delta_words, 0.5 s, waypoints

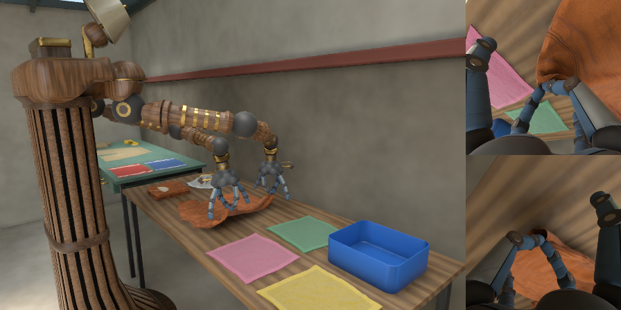R 187 568 1591, 0 100 0, -78 0 -63, 0, tips 0 -11 176, 116 0 177, 2 4 171, -125 0 174. L -33 536 1311, 13 98 -13, -69 18 70, 0, tips 0 10 176, 115 0 177, 0 -9 175, -116 0 177. Base. Camera 649, -1 22 98, 100 4 0

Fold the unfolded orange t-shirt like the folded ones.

R left 5 away 7 tipaway 0t500514490i500500500m498486490r495500496 L left 11 up 11 away 15 tipnear 1 cw 2t500487491i501500500m500521486r500500500
